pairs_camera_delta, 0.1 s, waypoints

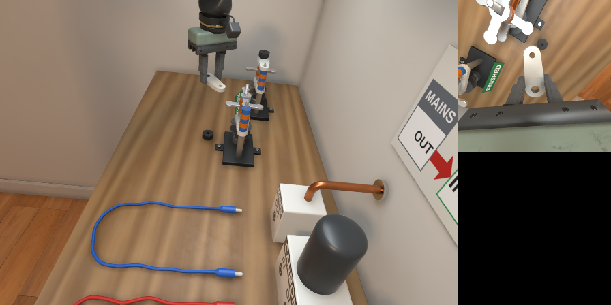R -47 -195 739, -10 76 64, -82 30 -48, 33. Base. Camera 493, 10 -76 -64

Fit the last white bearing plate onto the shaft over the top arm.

position x=+32 y=-1 z=-40 rotation rx=-2.0 ry=+12.9 rz=+11.2 grip=-10 | base forward=+0 left=+0 turn_left=+0.0
